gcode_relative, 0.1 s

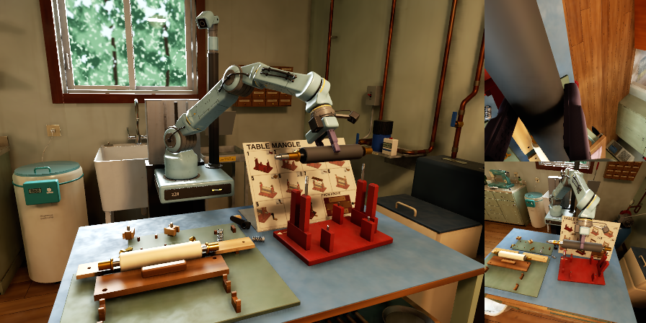R 750 306 295, 60 4 -80, 79 6 61, 43. Base. Camera 1431 -207 454, -91 33 -23, 34 94 1

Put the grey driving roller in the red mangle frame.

G91 G1 X-3.6 Y8.9 Z-5.9 A0.0 B0.0 C0.0 S33.8
